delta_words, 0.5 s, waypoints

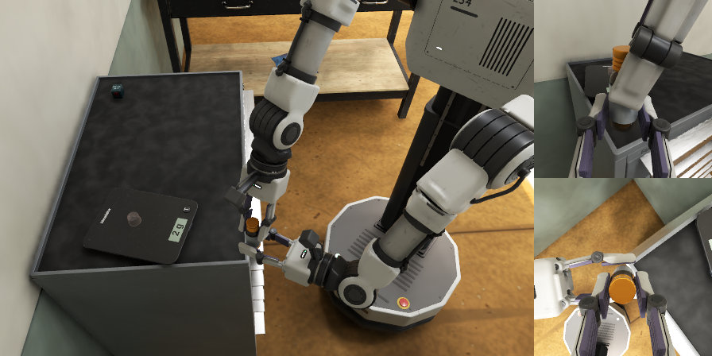R -25 642 401, -18 94 -30, -86 0 51, 28. L -31 682 397, -90 5 44, 44 0 90, 33. Camera 780, 0 78 63, 100 0 0

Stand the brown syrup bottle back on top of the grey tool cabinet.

R left 11 away 6 close 8 L right 6 near 3 tipaway 0 open 26
